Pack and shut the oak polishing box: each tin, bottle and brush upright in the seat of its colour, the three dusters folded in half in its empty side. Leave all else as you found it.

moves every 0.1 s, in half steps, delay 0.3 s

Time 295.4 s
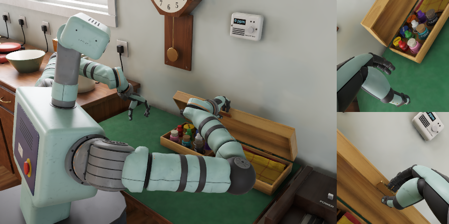C526 R544630516539579547551439561019t513524605i518555605m504555605e535619410 L463649545496600497416495445060t512497605i518425605m503425605e380601571

R504492501497500503500t500494500i500506500m500505500
R504492501497500503500t500498500i500501500m500501500
R503492503497500503500t500494500i500506500m500506500
R503494503496500504500t500498500i500501500m500502500
R504494504492500506500t500494500i500506500m500506500
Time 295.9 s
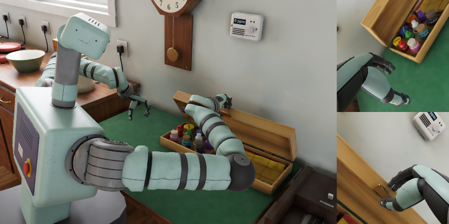C526 R545629518538580546552440562028t513519605i518560605m504560605e535618411 L463649545496600497416495445060t512497605i518425605m503425605e380601571

R506494505490500507500t500499500i500501500m500501500
R506494505488500510500t500493500i500506500m500506500
R506496505483500515500t500498500i500501500m500501500e498470520
R507498507479500519500t500493500i500507500m500506500e497464527
R509500508477500522500t500499500i500502500m500502500
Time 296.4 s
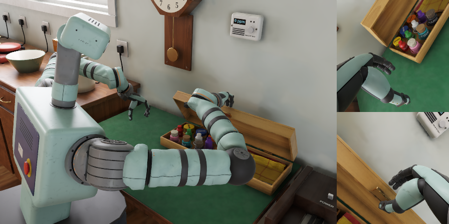C526 R546628519534585541554447565040t513513605i518566605m504566606e535615414 L463649545496600497416495445060t512497605i518425605m503425605e380601571

R509502508474500522500t500494500i500506500m500506500
R509502508472500523500
R506504505472500523500
R502504504475500523500
R503504503477500522500
